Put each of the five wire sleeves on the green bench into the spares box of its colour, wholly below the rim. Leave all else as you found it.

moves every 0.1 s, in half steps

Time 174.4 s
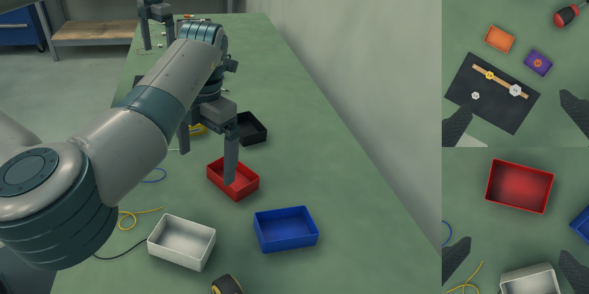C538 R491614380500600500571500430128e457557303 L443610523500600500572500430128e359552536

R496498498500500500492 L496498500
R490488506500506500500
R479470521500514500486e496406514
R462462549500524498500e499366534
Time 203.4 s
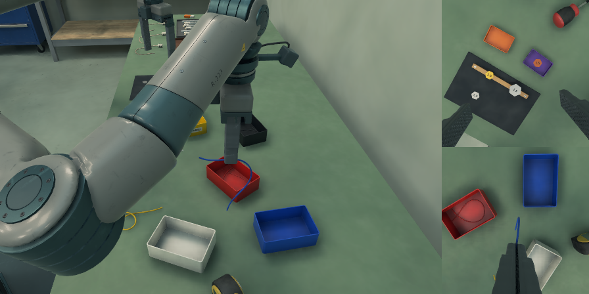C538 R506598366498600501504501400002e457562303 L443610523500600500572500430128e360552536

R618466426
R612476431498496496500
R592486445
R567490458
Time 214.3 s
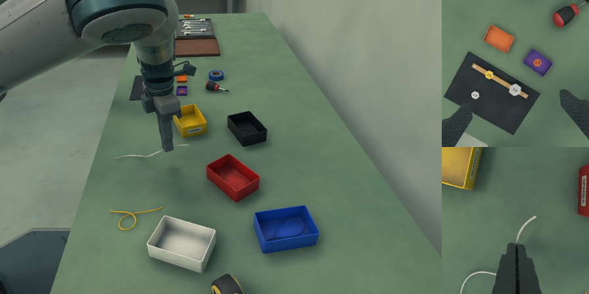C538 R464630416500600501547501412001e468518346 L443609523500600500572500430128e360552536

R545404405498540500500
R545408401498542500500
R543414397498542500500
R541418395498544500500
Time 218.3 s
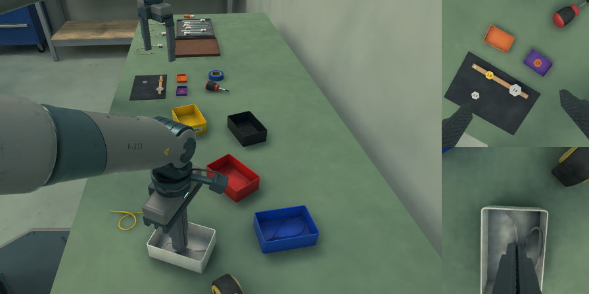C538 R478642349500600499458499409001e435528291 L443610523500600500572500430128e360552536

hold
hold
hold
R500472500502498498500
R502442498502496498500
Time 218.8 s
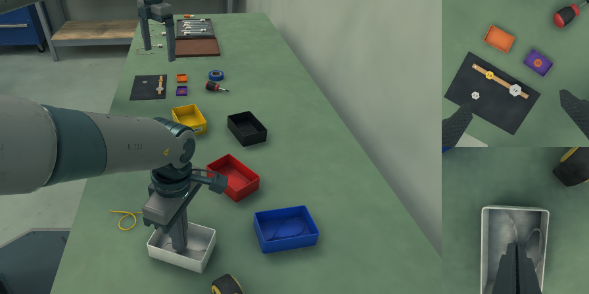C538 R478641349500600499459499409001e435529291 L443610523500600500572500430128e360552536

R508412488502490498500
R513398476502486500500
R521394465500482500500
R529394463500480500500
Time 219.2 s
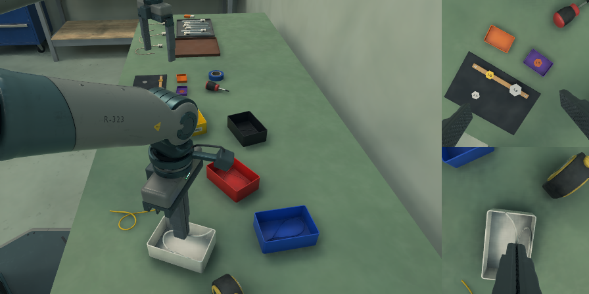C538 R481625345501600500466500406001e428522290 L443610523500600500572500430128e360552536

R537398469500480500500
R541402477500482500500
R540412487500484500500
R540420493500486500500
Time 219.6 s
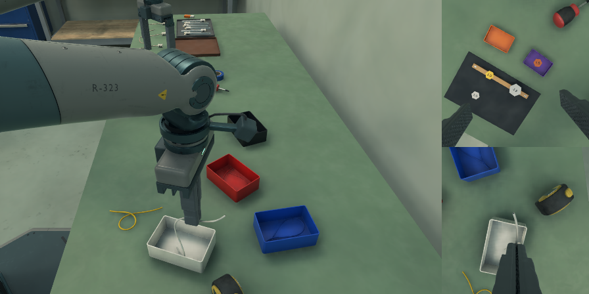C538 R488610341501600501476501403001e424519289 L443610523500600500572500430128e360552536

R538428499500490500500
R538436503500492500500
R534444507500494500500
R530452509500494500500
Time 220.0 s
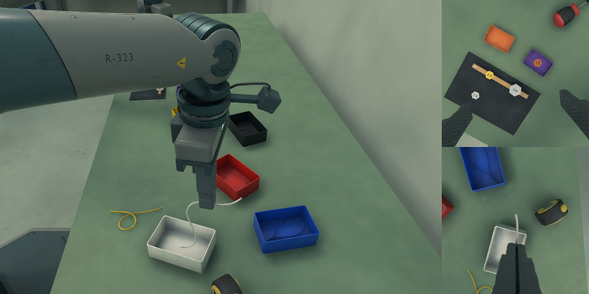C538 R494600342500600501481501402001e426519290 L443610523500600500572500430128e360552536

R526460509
R520466509500496498500
R516472506
R512480504500498498500
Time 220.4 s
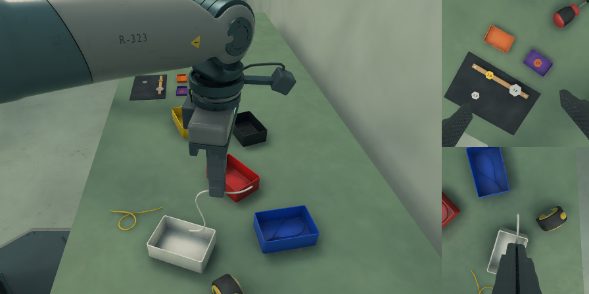C538 R498595343500600501483501402001e429519292 L443610523500600500572500430128e360552536

R506488502
hold
hold
hold
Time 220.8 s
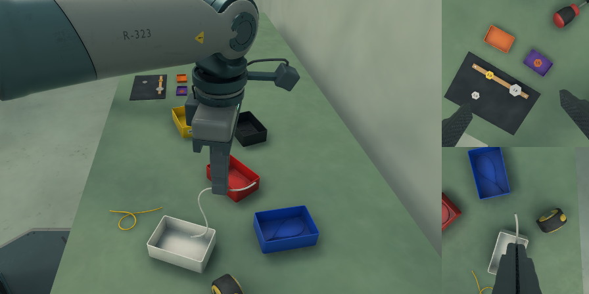C538 R499594343501600501483501401001e429519293 L443610523500600500572500430128e360552536

hold
R498522496498500500500
R500548494498502502500
R498574496
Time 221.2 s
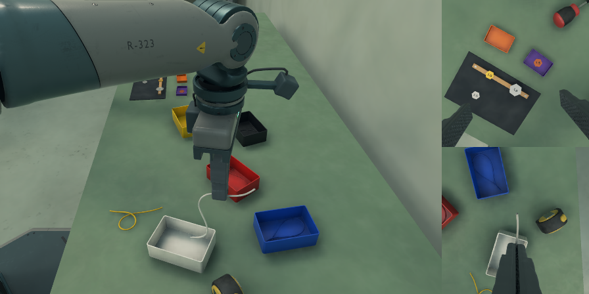C538 R499598343500600500483500402001e430520292 L443610523500600500572500430128e360552536

R494586502500504500500
R482588513500506500500
R471584527500506500500
R459576543500508500500
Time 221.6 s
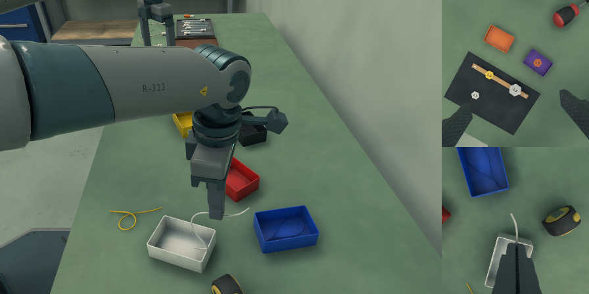C538 R497611344500600500480500402001e433524292 L443610523500600500572500430128e360552536

R450568549500508500500
R439562542500508500500
R431560530500508500500
R424560510500510500500
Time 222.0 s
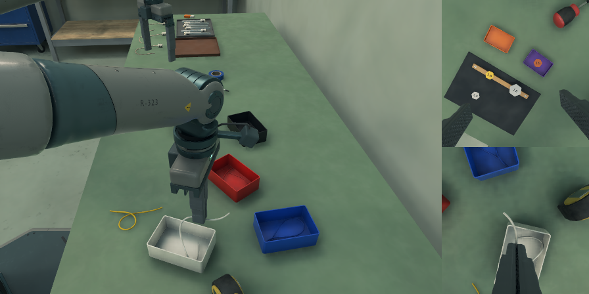C538 R487624352500600499475499403001e435525293 L443610523500600500572500430128e360552536

R424560496502510500500
R434568488502508500500
R448574486
R466574491
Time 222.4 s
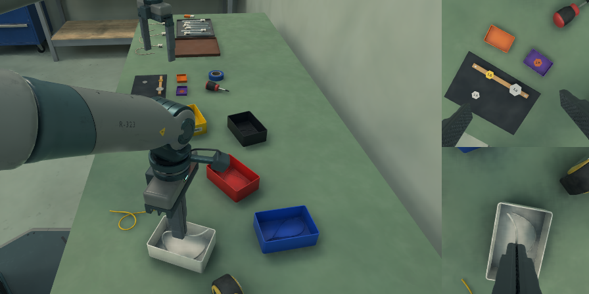C538 R478635350500600500471500404001e433524292 L443610523500600500572500430128e360552536

R480564495
R490540498
hold
hold
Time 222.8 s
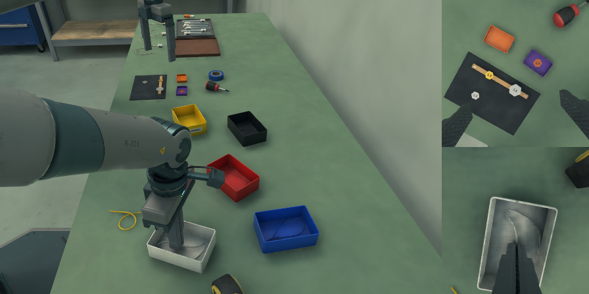C538 R476642350500600500471500404001e435526292 L443610523500600500572500430128e360552536

hold
R498498500
hold
R498498500500500500521
hold
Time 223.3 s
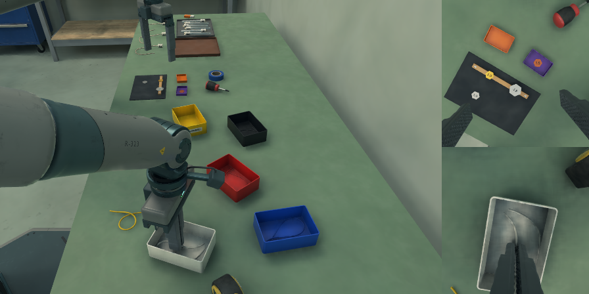C538 R476642350500600500471500404019e435526292 L443610523500600500572500430128e360552536

hold
hold
hold
hold
R500474500500500498500
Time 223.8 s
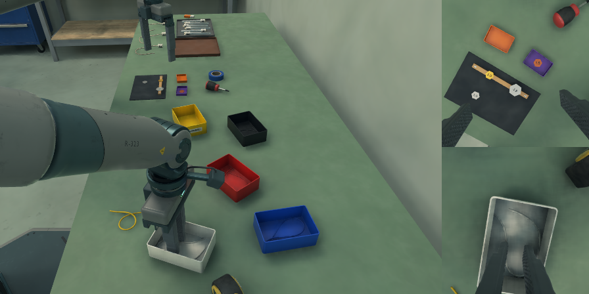C538 R476642350499600500471500404022e435526292 L443610523500600500572500430128e360552536

R498446500500498498500
R490412504500494500500e466470491
R474396507500488504500
R439410520502482508500
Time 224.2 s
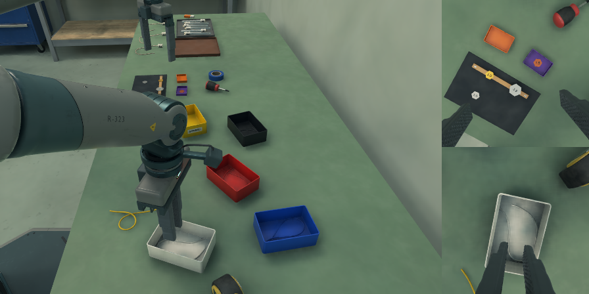C538 R474629350499600500475500403022e430522291 L443610523500600500572500430128e360552536

R407438531502478512500
R381470540504476512500
R373492544504476512500
R383518538504478512500
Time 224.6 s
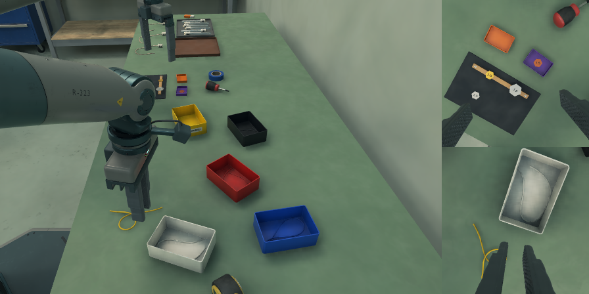C538 R457624357493600501488500401022e424517290 L443610523500600500572500430128e360552536

R401540531504478510500
R433552522504482508500
R462550513504486506500
R482534505
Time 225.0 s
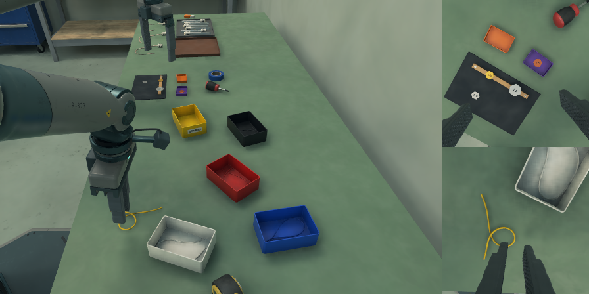C538 R447632360489599502497501400022e428520291 L443610523500600500572500430128e360552536

hold
hold
hold
hold
hold
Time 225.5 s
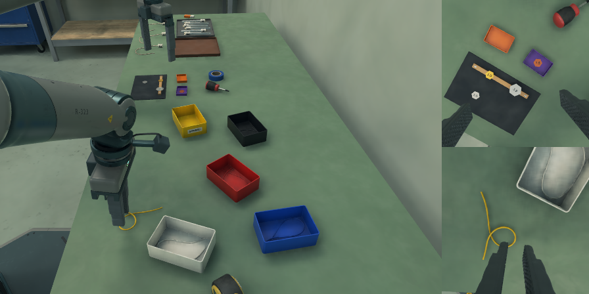C538 R446633360488599502498502400022e429521291 L443610523500600500572500430128e360552536

R498518502
R498538504
R498552506
R500552504
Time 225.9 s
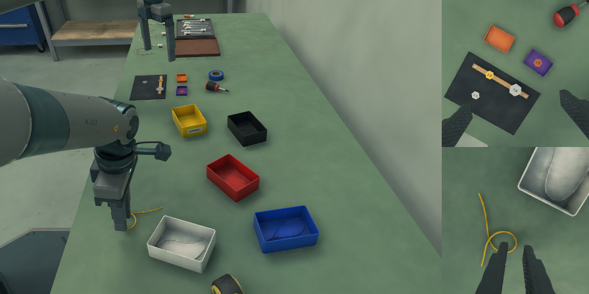C538 R446639361488599502498502400022e433524292 L443610523500600500572500430128e360552536

R500542502
R498530500
hold
hold
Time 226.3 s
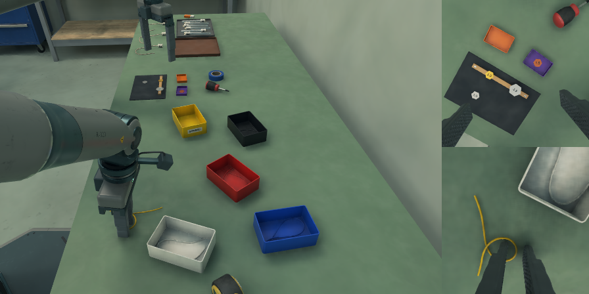C538 R446644361488599502498502400022e436528292 L443610523500600500572500430128e360552536

hold
R498502500500498500478
hold
hold
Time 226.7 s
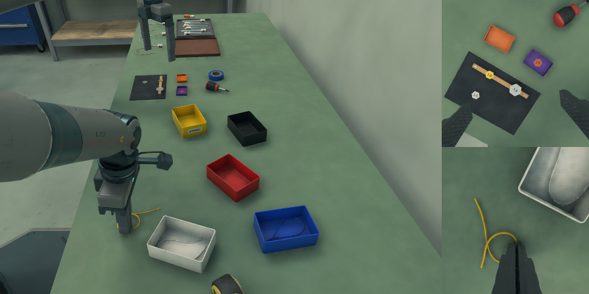C538 R446644361488599502499502400002e436528292 L443610523500600500572500430128e360552536

hold
hold
hold
R501486522500504500500
R507468544500510498500
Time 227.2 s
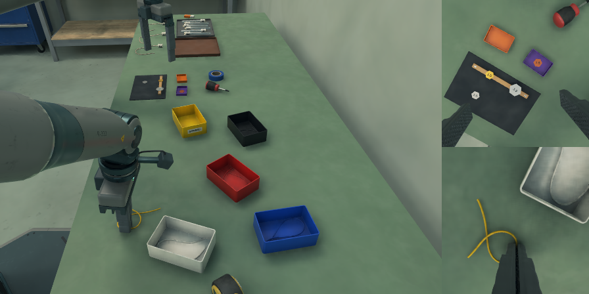C538 R447643362488599502498501400002e437528293 L443610523500600500572500430128e360552536

R514442572500518498500e534548509
R519424593498522498500
R523416605498524498500
R525418609498526496500
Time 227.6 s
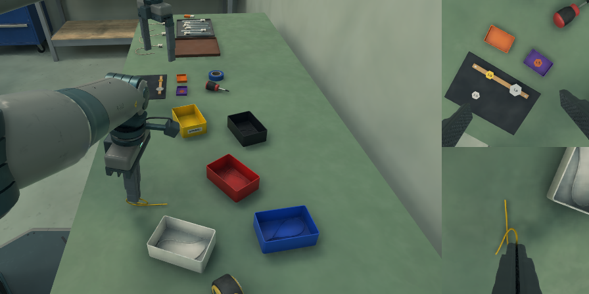C538 R450632377490599502486500401001e444538295 L443610523500600500572500430128e360552536

R521428599498526496500
R517440585498524498500
R516448575498520498500e587706591
R514452570498520498500e581688613
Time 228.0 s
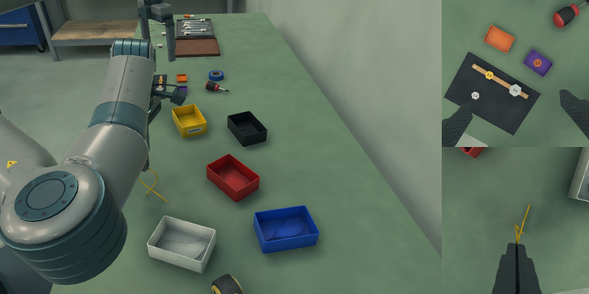C538 R453623390491600502474500404001e458566304 L444610523500600500572500430128e360552536

R516452573498520496500e576652634
R516452579498520496500e572612644
R516454581496520496500e564556632
R517456587496520496500e558508624
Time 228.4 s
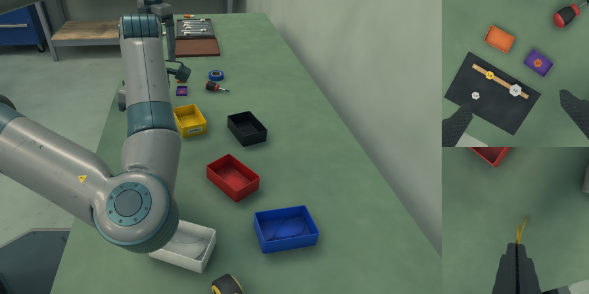C538 R456616403493600502463499407001e469585324 L443610523500600500572500430128e360552536

R519458591496522496500e551478612
R521460601498526496500e547466611
R527460615498528496500e544462617
R528464629500530496500e538456629
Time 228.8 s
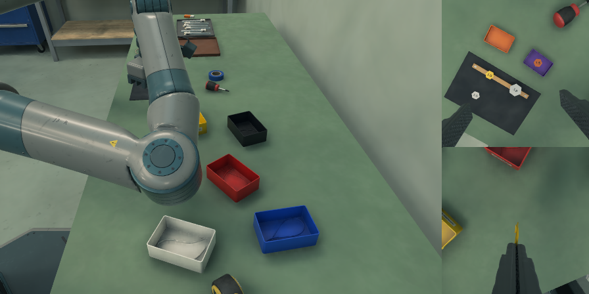C538 R461610420495600500450498413001e477581343 L443610523500600500572500430128e360552536

R532466637500532494500e532442627
R532470641500532494500e524428621
R532474641500532494500e517420613 Le504500496
R532478637500532494500e511414606 Le504502496
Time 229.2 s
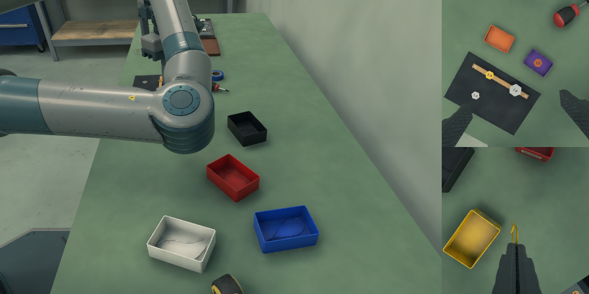C538 R466605442497600500435498424001e482571363 L443610523500600500572500430128e360552536

R530482629500530494500e503414596
R529486613502526494500e497418582
R521490587502520496500e494430562
R514494558502512496500e493446544
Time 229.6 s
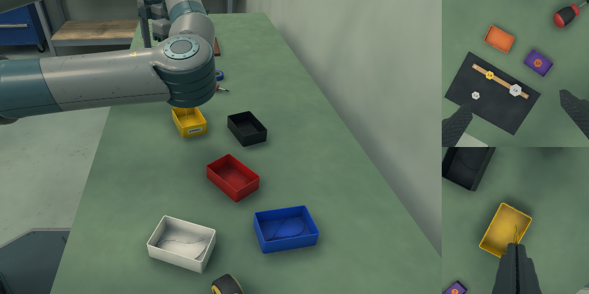C538 R471603460499600499425499434001e482557378 L443610523500600500572500430128e360551536

R507496530
hold
hold
hold
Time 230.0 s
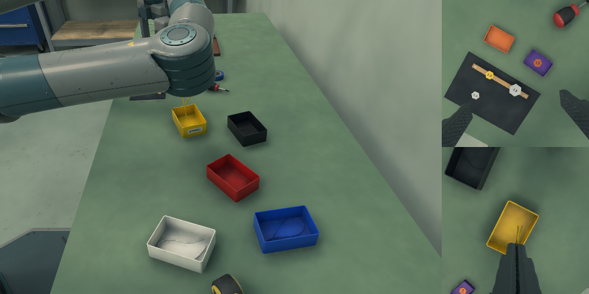C538 R472603462500600500424500435001e482553380 L443610523500600500572500430128e360552536

R496498500502500500500
hold
hold
hold
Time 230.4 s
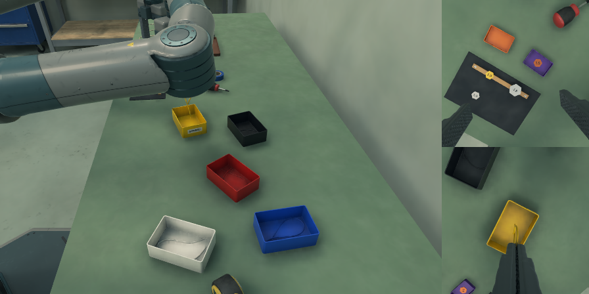C538 R471603462500600500424500435001e482553380 L443610523500600500572500430128e360552536

R498524504500502500500
R502550506500504500500
R508576510500506500500
R516584510500506500500
